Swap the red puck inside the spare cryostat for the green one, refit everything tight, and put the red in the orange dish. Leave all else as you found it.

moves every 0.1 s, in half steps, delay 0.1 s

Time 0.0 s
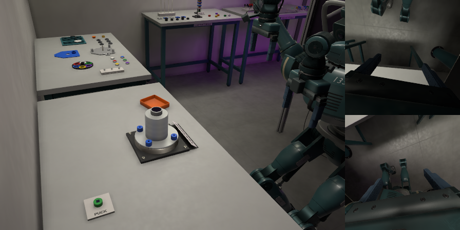C531 R590588514501600500471500596110e608551584 L599605427500600500529500404110e655563379

hold
R500496500 L500496500
R500486500e500486500 L500486500e500486500
R500474500e500472500 L500474500e500472500
R500462500e500462500 L500462500e500462500
R500452500e500458498 L500454500e500458502
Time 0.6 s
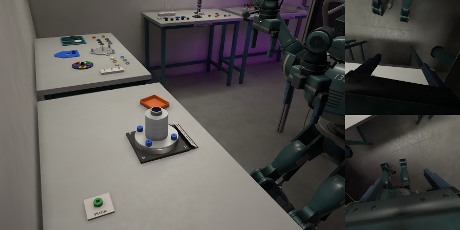C531 R590584514501600500471500596110e608548584 L599601427500600500529500404110e655560379

R500448500e500456498 L500448500e500456502
R502454500e500458500 L500454500e500458500
R500460500e500460500 L500460500e500460500
R500462500e500460500 L500460500e500460500
R500460500e500460500 L500458500e500458500
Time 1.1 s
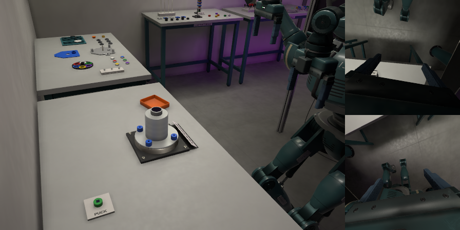C531 R590571514501600500471500596110e608537584 L599588427500600500529500404110e655548379

R500460500e500460500 L500460500e500460500
R500460500e500460500 L500460500e500460500
R500462500e500460500 L500462500e500460500
R500460500e500458500 L500460500e500460500
R500460500e500460500 L500462500e500460500
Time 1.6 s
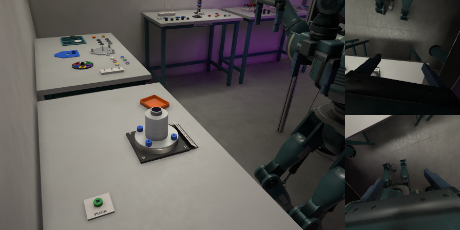C531 R590560514501600500471500596110e608526584 L599577427500600500529500404110e655537380

R500462500e500460500 L500462500e500460500
R500464500e500460500 L500464500e500462500
R500468500e498462502 L500468500e500462498
R500480500e498472504 L500480500e500472498
hold
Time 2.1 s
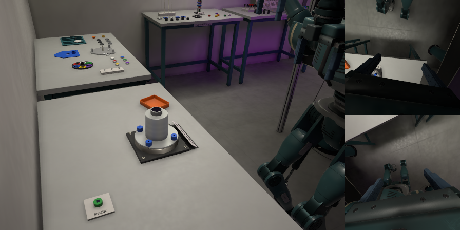C531 R590550514500600500471500596110e608515584 L599568427499600500529500404110e655527379

hold
hold
hold
hold
B501500500
B506498501
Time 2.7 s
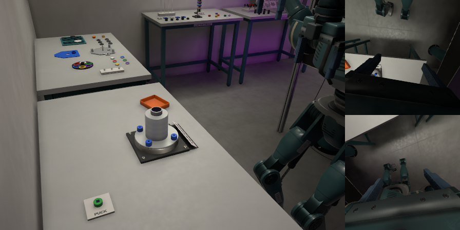C531 R590550514501600500471500596110e608514584 L599568427500600500529500404110e655525379

B515496503
B526493505
B536490506
B544488508
B551487509
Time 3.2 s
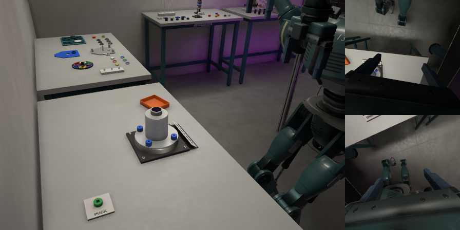C531 R577550512500600500470500595110e597514583 L587567426499600500530500405110e646525379

B557485510
B561484511
B564483512
B566483512
B566483512
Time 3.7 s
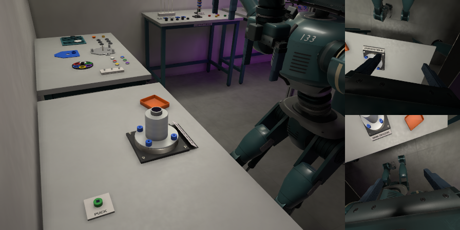C531 R543550506500600500466500594110e561514578 L556567420500600500534500406110e619525376

B565483512
B561483511
B556485510
B551487509
B544488508
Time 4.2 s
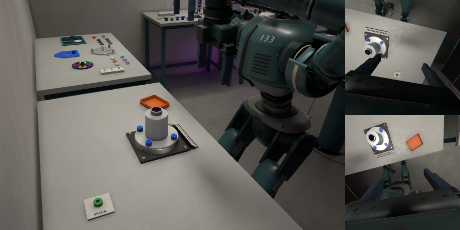C531 R508550499501600500462500592110e523514571 L525567414500600499538500408110e589525372

B536490507
B526493505
B517496503
B507498501
hold
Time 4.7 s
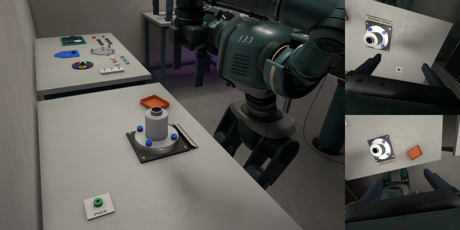C531 R492550495501600501460500592110e503514567 L511568410500600500540500408110e574525369

hold
hold
hold
hold
hold
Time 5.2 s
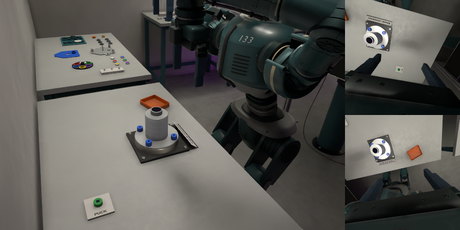C531 R493550495500600501460500592110e503514567 L511568410500600500540500408110e573525369

R502508496500514498460 L492510505500504498460
R503520490500532498460 L483522512502510496460
R504538482502558496460e493500491 L470540523503516492460
R508552473501582492460e487504487 L456556530505524490460
R509560467499598490460e481508488 L447570535505528488460
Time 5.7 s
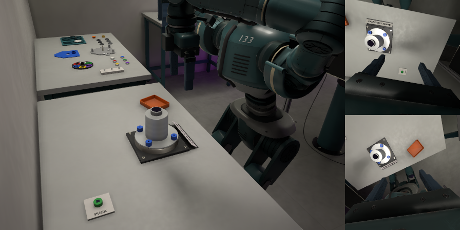C531 R494556492503600501491500600082e502514566 L507574414504600501531500405086e568526370

R509562465497604490460e477514490 L443574539503530486460
R509564465495606490461e485508493 L445574539503532486460
R509564465493608493500e488508495 L445574539503532486467
R509564463492606495500e493502495 L445574537501530486500
R507564463492606495500e493502491 L445572535499530486500
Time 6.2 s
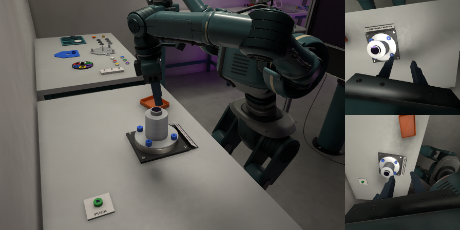C531 R496575482507599490583500556033e497516562 L490596425520598500500500400036e541536382

R505562463490606495500e503490484 L451564532499528488500
R505562463490606497500 L458554528499524490500
R505562465490606501500 L472538519499516494500
R505562465490606503500e550440429 L485522509500508498500
R505564465490608503500e568432402 L494510503500504500500
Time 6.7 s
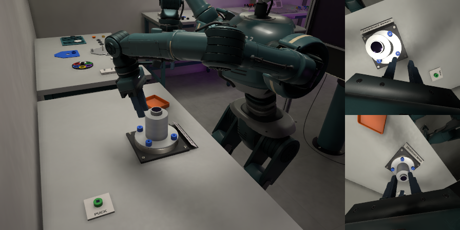C531 R498592472492598481593500462030e503507551 L480608431528596495481500402030e528545394

R503564468490606505500e580438378 L498502500500502500500
R502560472493602507500e563462376
R502552476495590507500e532490391
R502540482494568505500e511504421
R501526490496544502500e502508454
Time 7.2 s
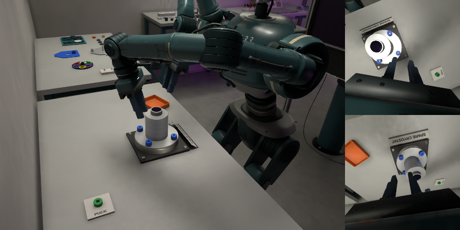C531 R498607465474596491534500406030e516499522 L480608431528596495480500402030e528546394

R502510496498522502500e500504480
Re499502494
R500500500
hold
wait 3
R496514502500498498500e486508497 L504512500500492500500
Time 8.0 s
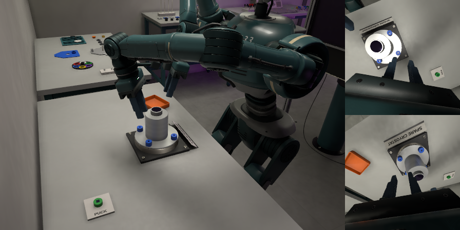C531 R498608465472596493524500403030e516499519 L480608431528596495481500402030e528546394

R494532505e469516491 L506530501500480500500
R491558507500494500500e452530476 L508556505500464500500
R491580507500492500500e441546463 L513576507500452500500
R492586505500490500500e438554457 L511580507500450500500
R494578505500492500500e441560463 L508576505500452500500
